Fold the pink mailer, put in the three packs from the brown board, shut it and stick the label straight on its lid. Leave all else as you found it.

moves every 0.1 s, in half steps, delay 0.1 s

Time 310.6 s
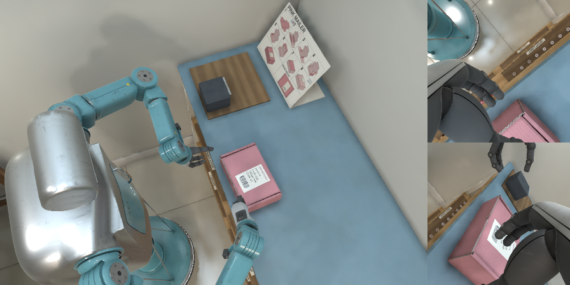C564 R515797321524596514469494595076t515502624i521592626m504593625e477770235 L480797383578551537550415514062t515492624i522414625m504415625e427748429

R501492481t501497500i500502500m500502500 L493490512t500502500i500499500m500498500
R504490480t500493500i500507500m500507500 L493490512t500507500i500493500m500493500
R504490480t500498500i500502500m500503500 L492492514t500502500i499498500m500498500
R502492479t500494499i500506499m500507500 L494492515t500507500i499493500m500493500
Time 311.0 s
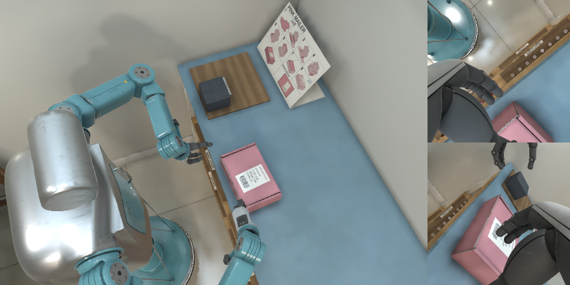C564 R516795317524596514469494595088t515495624i521599626m504598625e476769232 L478795386577551537550415514072t515497624i522409626m504409625e425747432

R502492479t500497500i500502500m500503500 L495490513t500502500i500498500m500498500
R503490482t500493499i500506499m500506500 L493490512t500507500i500493500m500493500
R503492482 L493490512t500503500i500498500m500498500
R501496487 L494490515t500508500i500493500m500492500
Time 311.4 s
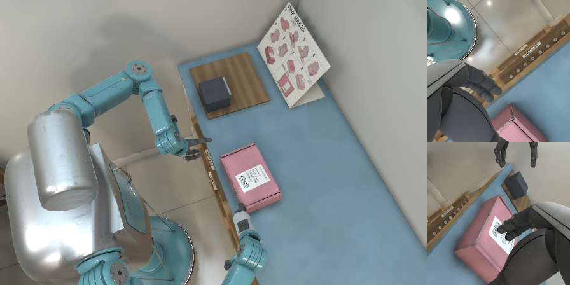C564 R516793313524596514469494595096t515490624i521604625m504604625e475767229 L477793389577551537550415514084t515502624i521403626m504404625e423745434

R500498496 L494490515t500503500i500498500m500497500
L494490515t500507499i500493499m500492500
L495492513t500505499i500495499m500494500
L495496507
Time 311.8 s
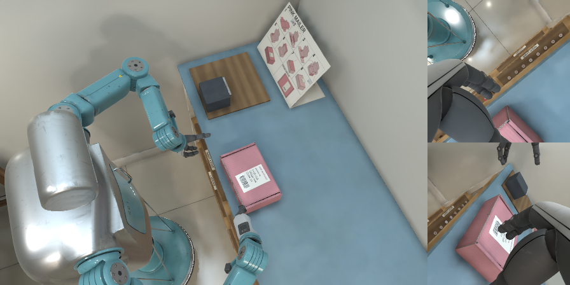C564 R516792312524596514469494595096t515488623i521604625m504606625e475767228 L475791392578551537550415514096t515509624i521397625m504397625e420744436

hold
L500500500
hold
hold
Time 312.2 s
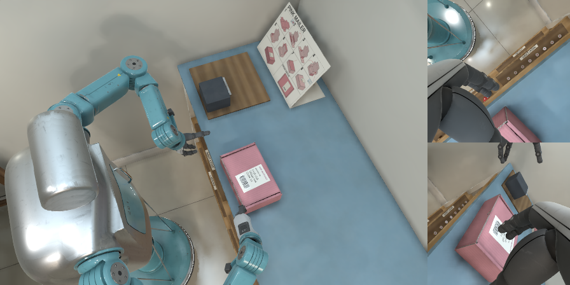C564 R516792312524596514469494595096t515488623i521604625m504606625e475767228 L475791392577551537550415514096t515512623i521396625m504394625e420744437

hold
hold
hold
hold
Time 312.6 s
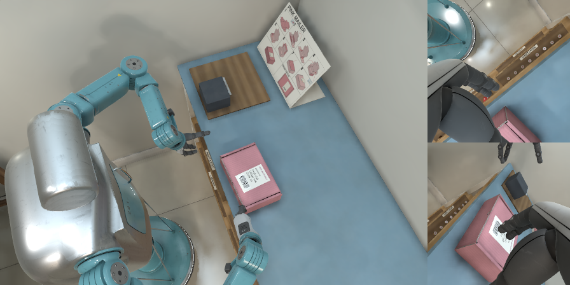C564 R516792312524596514469494595096t515488623i521604625m504606625e475767228 L475791392577551537550415514096t515512623i521396625m504394625e420744437

hold
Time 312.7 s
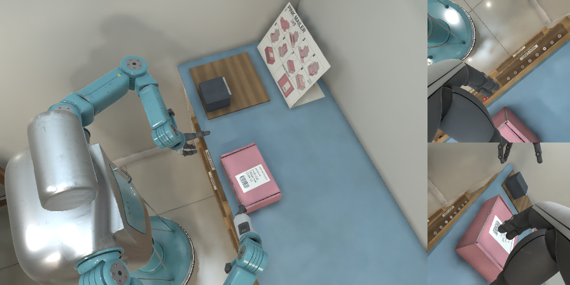C564 R516792312524596514469494595096t515488623i521604625m504606625e475767228 L475791392577551537550415514096t515512623i521396625m504394625e420744437

hold
hold
hold
hold
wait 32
done
